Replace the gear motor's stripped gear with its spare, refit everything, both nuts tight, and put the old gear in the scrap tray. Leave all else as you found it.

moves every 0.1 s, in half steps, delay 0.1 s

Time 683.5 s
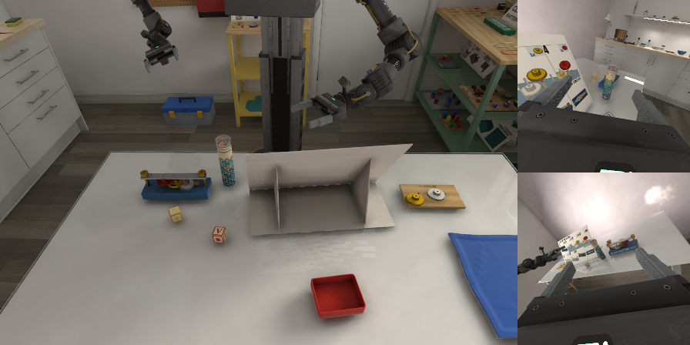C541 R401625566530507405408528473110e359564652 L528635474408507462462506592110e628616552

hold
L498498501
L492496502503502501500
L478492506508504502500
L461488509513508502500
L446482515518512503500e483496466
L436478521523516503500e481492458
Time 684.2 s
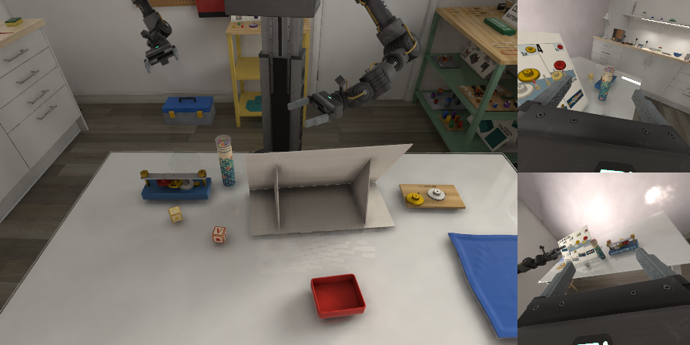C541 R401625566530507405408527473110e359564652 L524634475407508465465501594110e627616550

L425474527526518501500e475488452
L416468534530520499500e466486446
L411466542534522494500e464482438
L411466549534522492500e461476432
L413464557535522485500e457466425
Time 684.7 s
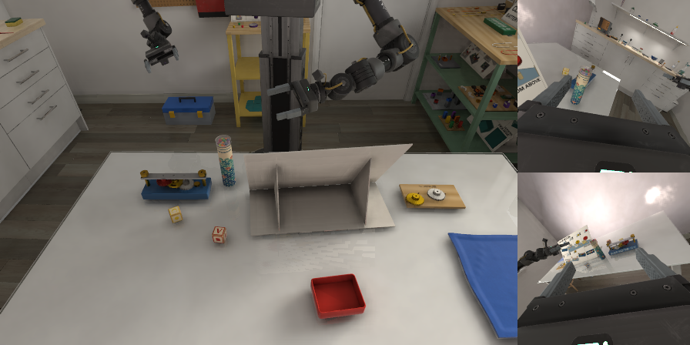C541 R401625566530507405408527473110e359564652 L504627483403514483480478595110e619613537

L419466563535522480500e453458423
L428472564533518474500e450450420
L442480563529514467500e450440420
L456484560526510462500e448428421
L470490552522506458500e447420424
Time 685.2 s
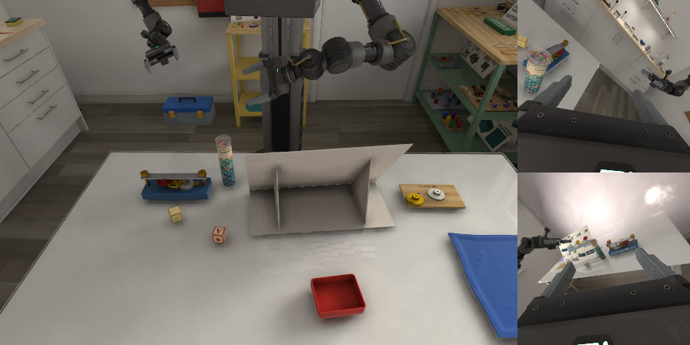C541 R401625566530507405408528473110e359564652 L484619498406535506488453588110e607602518

L485496543516498456500e447412429
L501502530509492456500e451404436
L515502514502486455500e454398444
L527502498496480456500e454396452
L535498485490476459500e458394459
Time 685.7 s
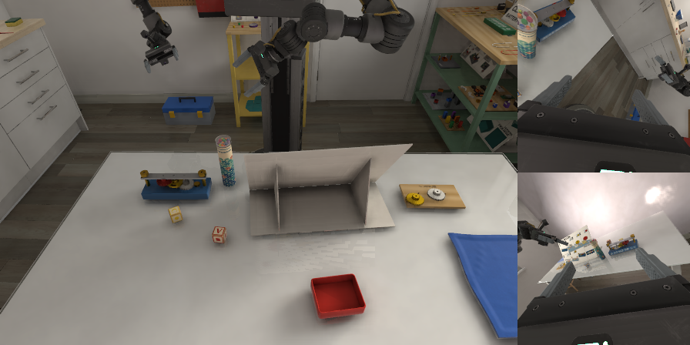C541 R401625566530507405408528473110e359564652 L482618508425566508466451580110e595580501

L544494472486472464500e463396468
L549486460484470468500e467396475
L550480455481470474500e470400485
L548474452478470478500e469404490
Re499498498 L547470450477472483500e475412496
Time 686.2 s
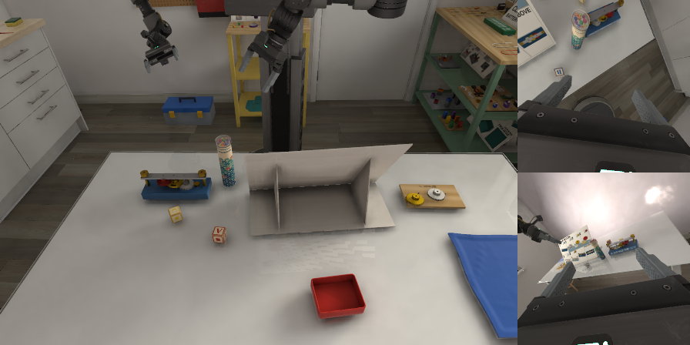C541 R401625566530507405408528473110e360564652 L493616500449584483435476572110e586554493

L544468452477476488500e477422500
L540468456481478490500e481432504
L533464460483482494500e487440505
L529472470485484495500e489456504
L520480479489490497500e493468504
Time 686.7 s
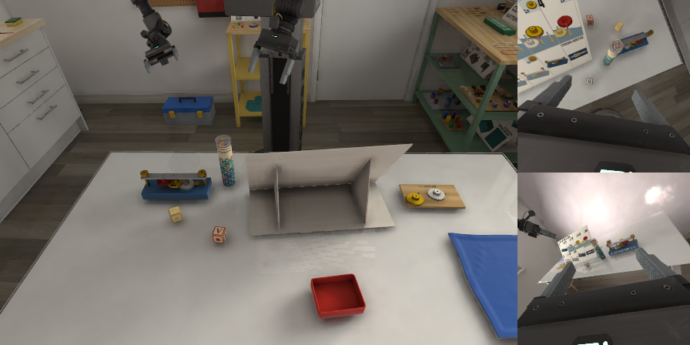C541 R401625566530507405408528473110e359564652 L503608488464583458420496559110e581534493

L514488488492494498500
L506494494
hold
hold
L500500500
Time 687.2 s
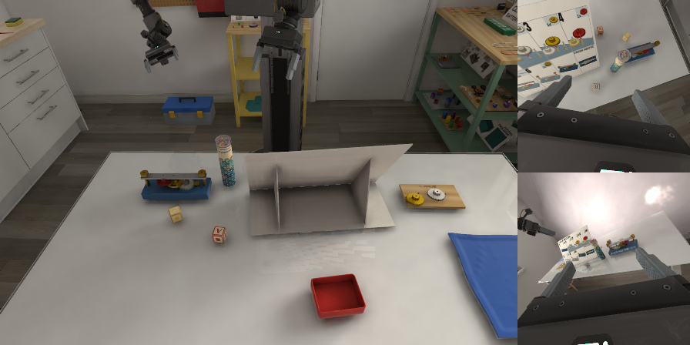C541 R401625566530507405408528473110e359564652 L506605485468581451417500555110e580530494

hold
B501500500
B508500500
B518500500
B530500500
B540500500
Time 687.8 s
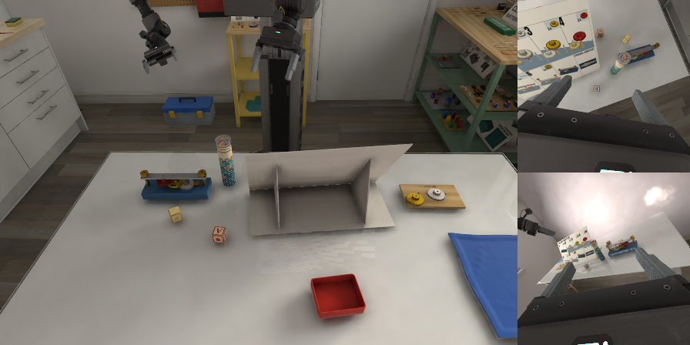C541 R400625562530507405408527473110e358564648 L505604481468581451417500555110e579530491

B550500501
B557500501
B562500500
B566500500
B566500500
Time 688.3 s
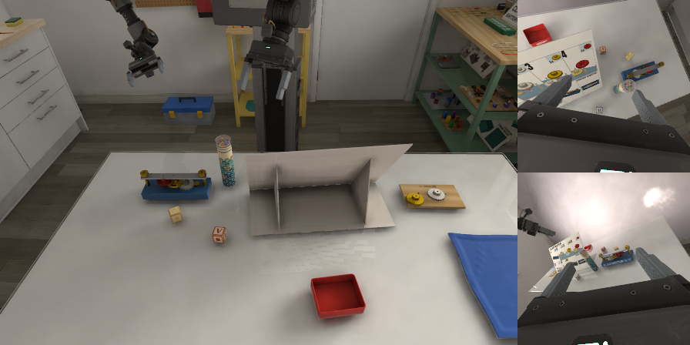C541 R392625533530507405408527473110e351564622 L497605452468581451417500555110e572530464

B566500501
B563500501
B556500500
B549500500
B541500500
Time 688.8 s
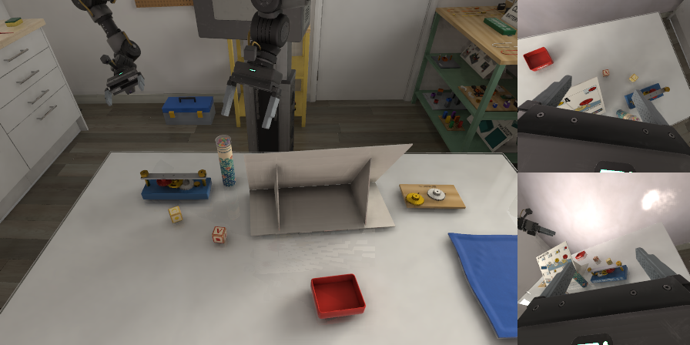C541 R383625500530507405408528473110e342564589 L488605419468581451416500555110e563530432

B530500500
B518500500
hold
hold
R503498505500500500460 B500500500
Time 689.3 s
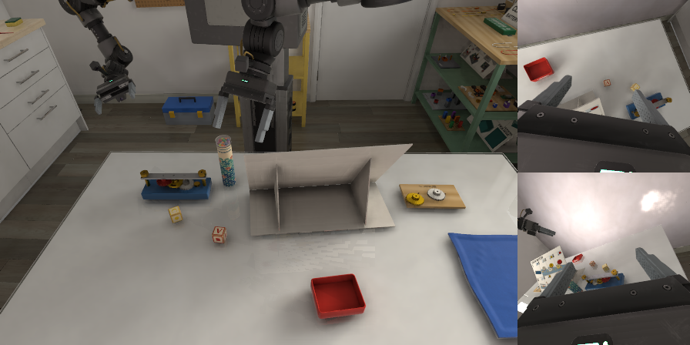C541 R380625489530507405408528473110e338564575 L485605409468581451416500555110e559530419

R503502498507500492460
R505508485515502482460
R509512479525504472460
R514516476534508462460
R519520473545514449461
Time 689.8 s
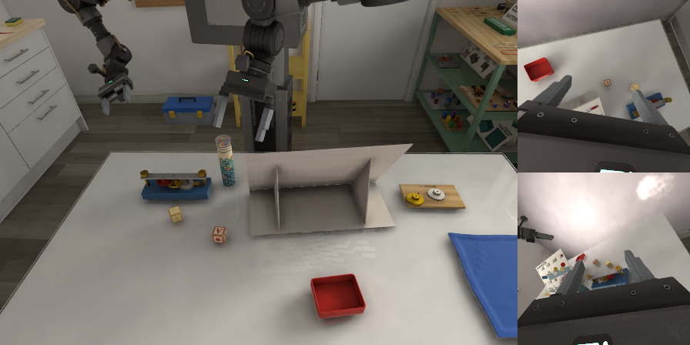C541 R381627487530515406413544479065e337563574 L485605409468581451416500555110e559530418

R522524469553518440500
R520526463557524435500
R521528460557530435500
R522526462558536437500
R524526465557538439500
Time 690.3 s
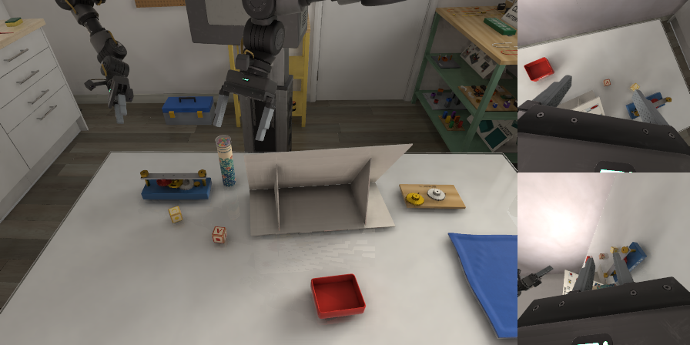C541 R387634478527542413451583525034e336562572 L485605409468581451416500555110e559530419

R522524466556544440500
R522526466555548443500
R522526466555552448500
R522526466553554451500
R521524467551558457500
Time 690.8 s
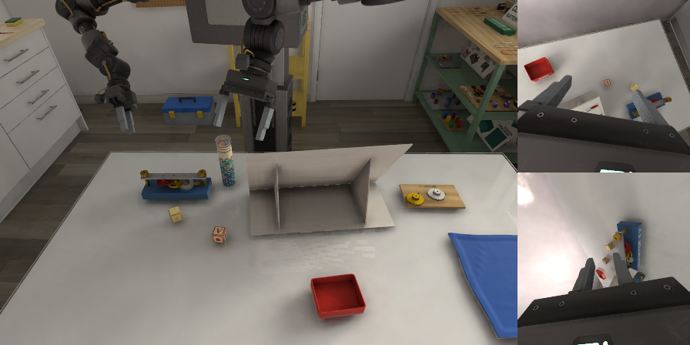C541 R393640469522568430513569571034e337571565 L485605409468581451416500555110e559530419

R518524471549560460500
R518524471548562463500
R518524471547564469500
R520524470546568471500e527524355
R521526472547574473500e527494351
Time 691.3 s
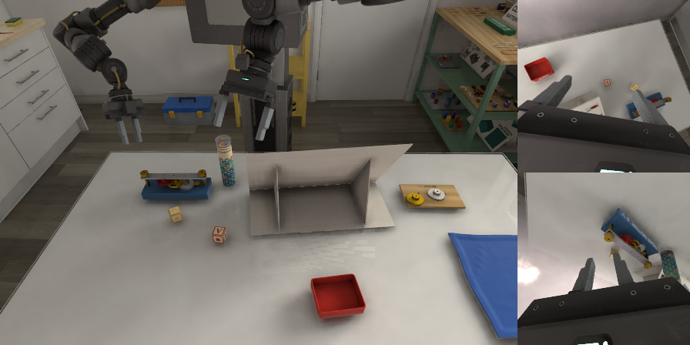C541 R397646460515586451570526567034e340586540 L485605409468581451416500555110e559530419

R519530477547578478500e527468355
R517532481547580482500e531454365
R514536488543582487500e535452381
R509538492542584492500e538450393
R505538497537580497500e538450406
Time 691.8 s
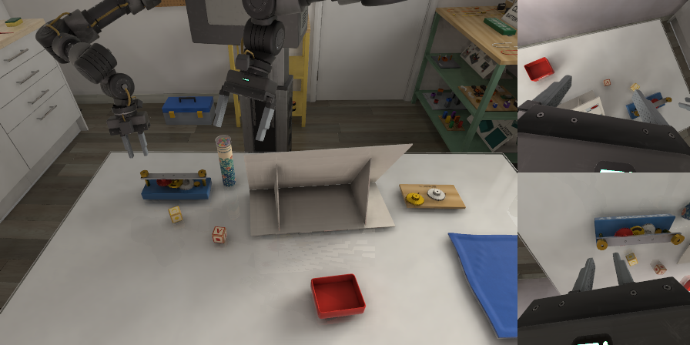C541 R401654455506598480600496508034e348579505 L485605409468581451416500555110e559530419

R503534501531570501500e537456424
R499528503523552503500e532466443
R499518503515534503500e522476462
R499510503508520502500e513484479
hold
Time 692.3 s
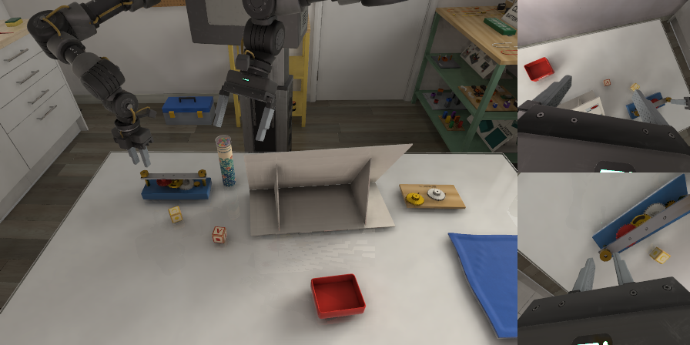C541 R402661455500600500591500460034e356569488 L485605409468581451416500555110e559530419

hold
hold
hold
R501508495500504500500
R501516490500506500500
R501530490500506500500
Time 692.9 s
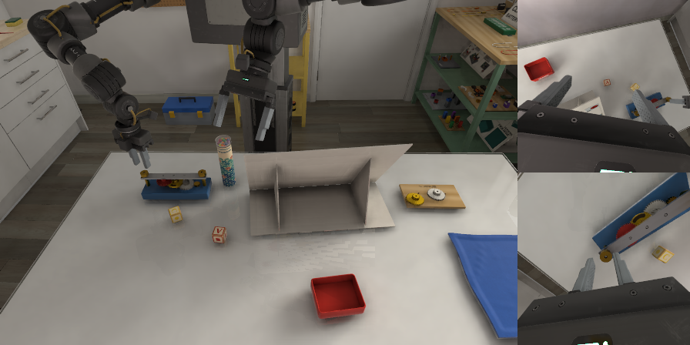C541 R402663454500600501590501456034e357569486 L485605409468581451416500555110e559530418

R498538492499504498500
R499536498
R499526498
hold
hold
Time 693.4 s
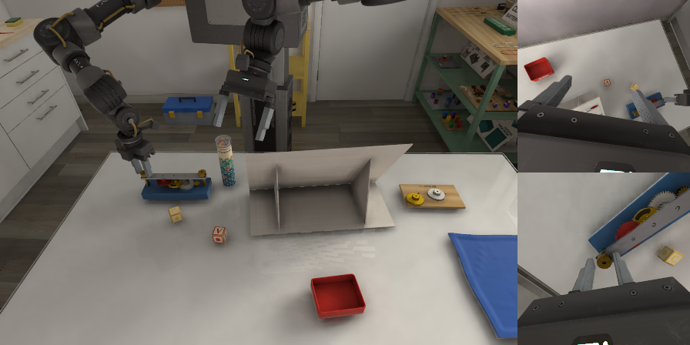C541 R401670453500600500589500454034e359574486 L485605409468581451416500555110e559530418

hold
R500500500500502500482
hold
hold
hold
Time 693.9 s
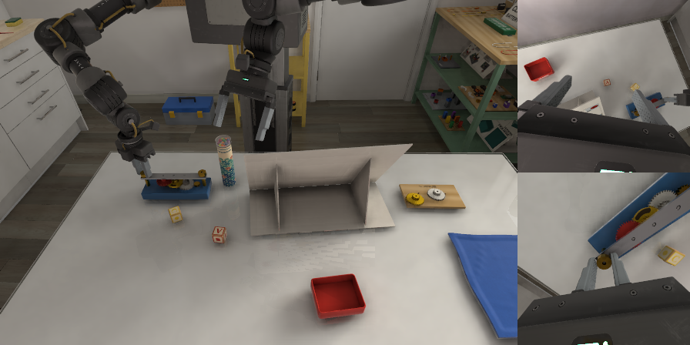C541 R401670453501600500588500453025e359574486 L485605409468581451416500555110e559530418

hold
hold
R501500502501474502500
R501500502500430500500e503484489
R501500502500396500500
R501500502500384500500
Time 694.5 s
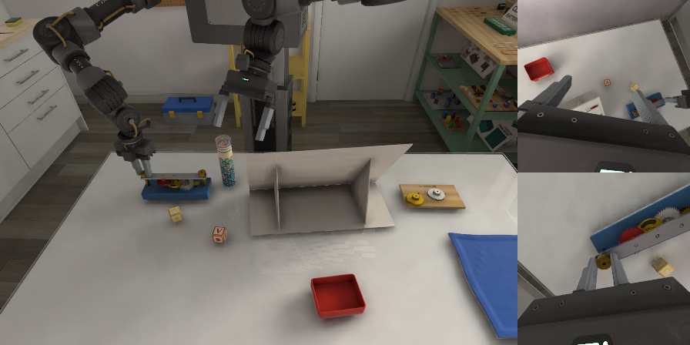C541 R401670453500600500599500483024e359573486 L485605409468581451416500555110e559530418

R501500502500384500500
R501500502500382500500e505480488
R501500502500382500500
R501500502500382500500
R503498501500382500500e506480487
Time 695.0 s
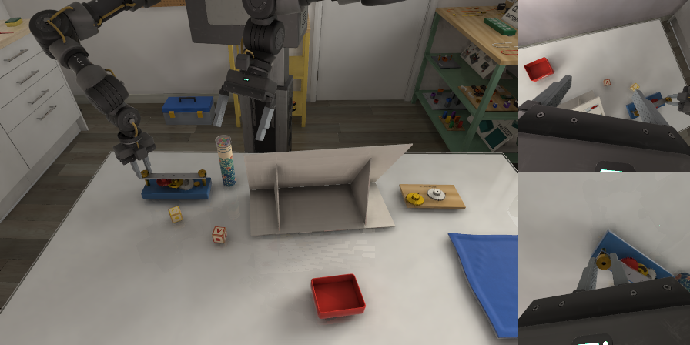C541 R401670453500600500564500576024e360568483 L485605409468581451416500555110e559530418

R503498501500382500500
R503498501500382500500e508478486
R503498501500382500500
R504498502500384500500e508476486
R502498503499384498500
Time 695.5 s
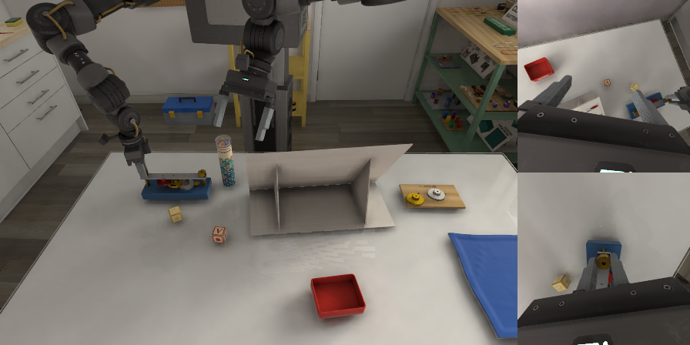C541 R401670452500600500466500594024e362563480 L485605409468581451416500555110e559530419

R502498503499382498500e502492496
R502498503500382500500
R502498503500382500500e498506504
R502498503500380500500
R502498503500384500500e498504504
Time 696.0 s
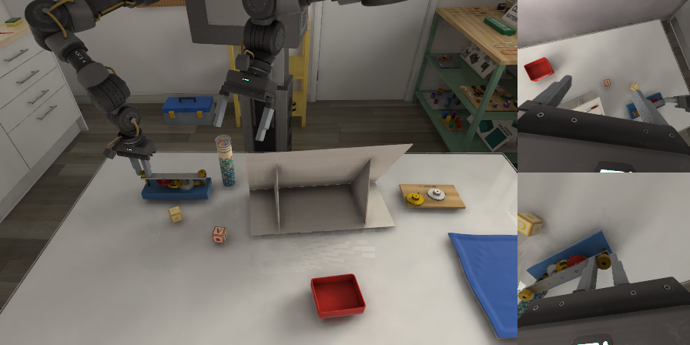C541 R401670452500600500402500518024e362561478 L485605409468581451416500555110e559530419

R501498502500382500500
R501498502500382500500e500500500
R501498502500382500500e500502500
R501498502500384500500
R501498502500382500500e502500499
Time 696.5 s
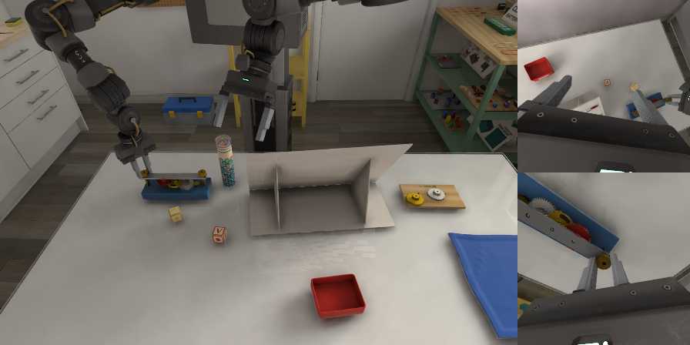C541 R402670453500600500435500424024e362561479 L485605409468581451416500555110e559530419

R501498502500384500500
R500498500500382500500e498506504
R500498500500384500500
R500498500500382500500
R500498500500408500514
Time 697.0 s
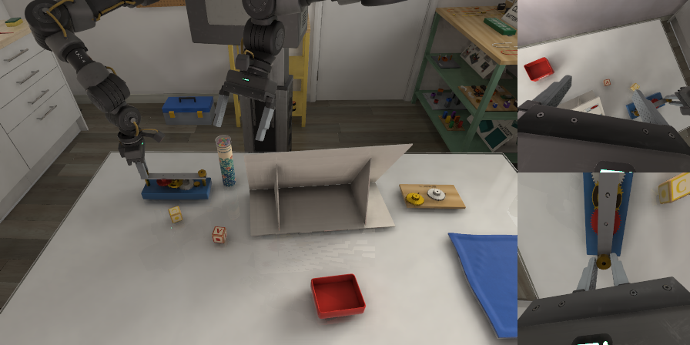C541 R402670453500600500533500406024e362561478 L485605409468581451416500555110e559530419

R500498500500454500510
R500498500500486500500
hold
R500500500500524500500
R500500500500568500500
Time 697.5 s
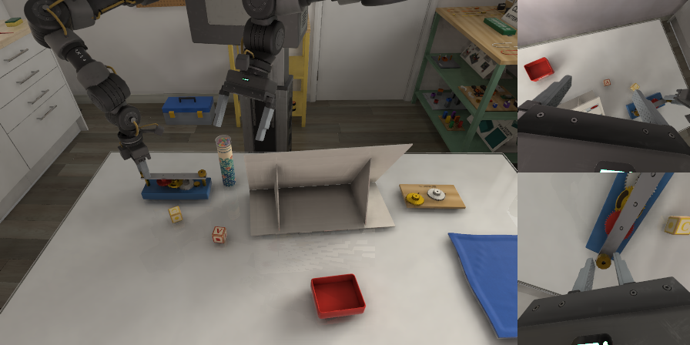C541 R402670453500600500560500420034e363559477 L485605409468581451416500555110e559530419

R500500500500600500500
R501500502500612500500
R498500501500614500500
R498500501500614500500
R500500500500612500500
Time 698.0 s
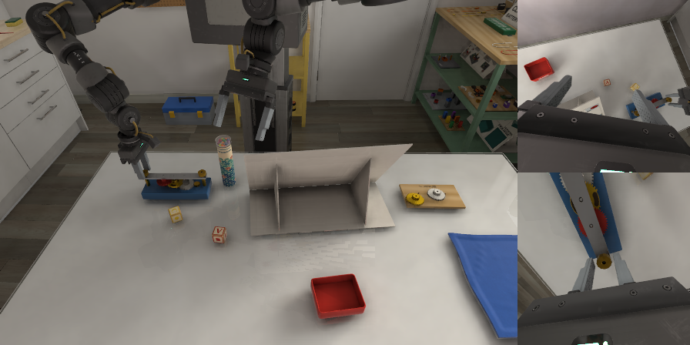C541 R401670453501600500475500403034e361563480 L485605409468581451416500555110e559530419

R500500500501614502500
R500500500501614502500e499514505
R502500499500614500500
R500500500500612500500
R500500500500614500500
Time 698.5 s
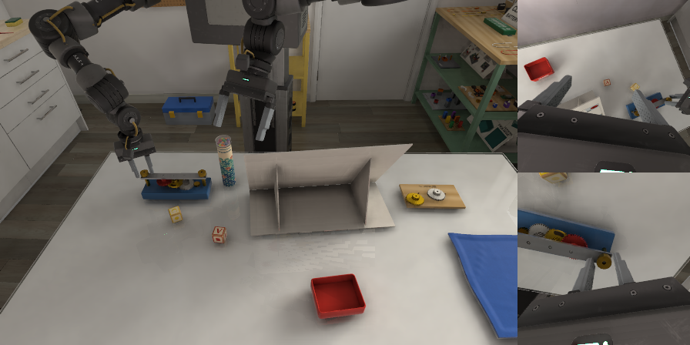C541 R402670453501600500405501469034e360568483 L485605409468581451416500555110e559530419

R500500500500612500500
R501502502500612500500
R500500500500612500500e500514507
R500500500501612502500
R500500500501612502500
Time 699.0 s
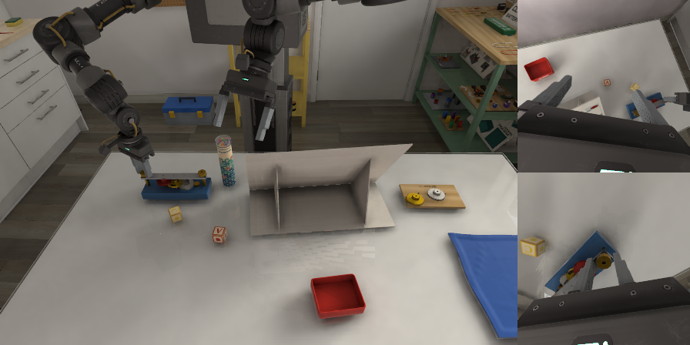C541 R401670453500600500423500564034e359573486 L485605409468581451416500555110e559530419

R501500502500612500500
R500498500500614500500
R500500500500614500500e501506502
R500500500500612500500e501494495
R500500500500612500500
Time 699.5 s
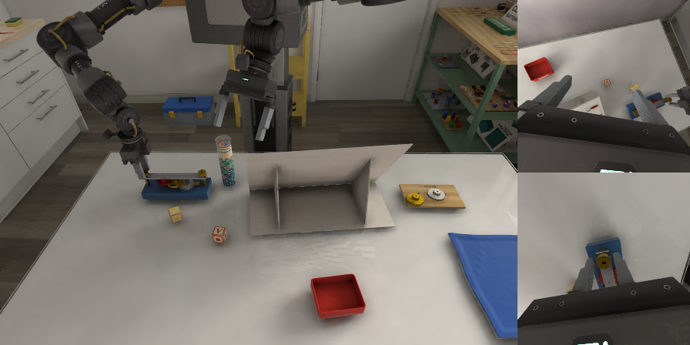C541 R401670453500600500513500599034e359577488 L485605409468581451416500555110e559530418

R500500500500612500500e500502500
R501500502500612500500e501496497
R501498502500614500500
R500498500500614500500e502500499
R500500500500590500500e501492495
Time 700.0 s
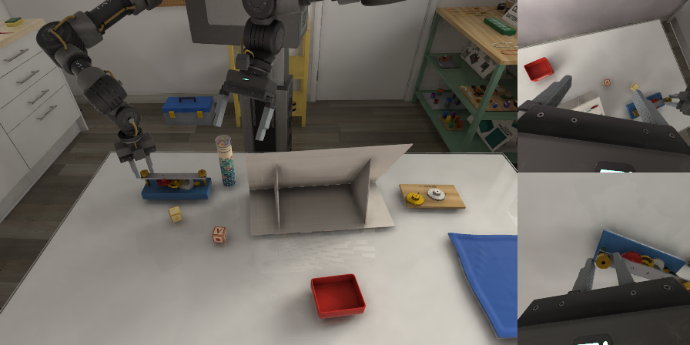C541 R401670453500600500591500542034e359577488 L485605409468581451416500555110e559530419

R502500499500546500500
hold
hold
hold
R500500500500498500487
hold
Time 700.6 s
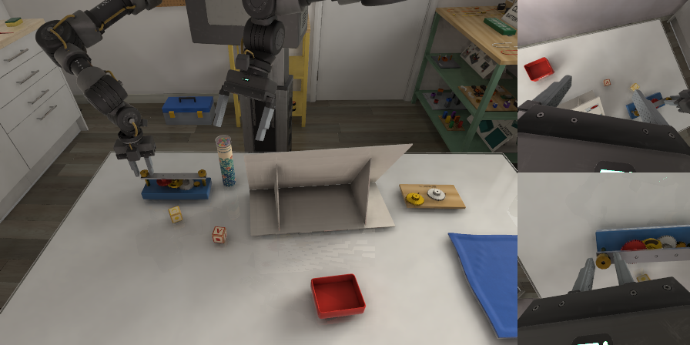C541 R402670453500600500599500513034e359576487 L485605409468581451416500555110e559530419

R500500500500500500500
hold
R501500502500476500500
R501500502500434500495
R501500502500400500500
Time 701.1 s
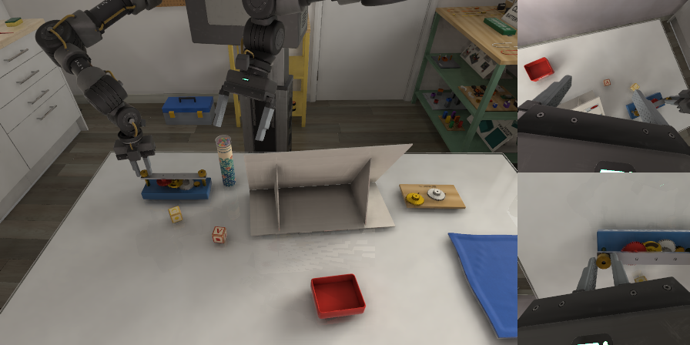C541 R401670453500600500597500524025e359576487 L485605409468581451416500555110e559530419

R500500500500388500500e501480490
R500500500500388500500
R500500500500388500500
R500500500500386500500e505480488
R500500500500388500500
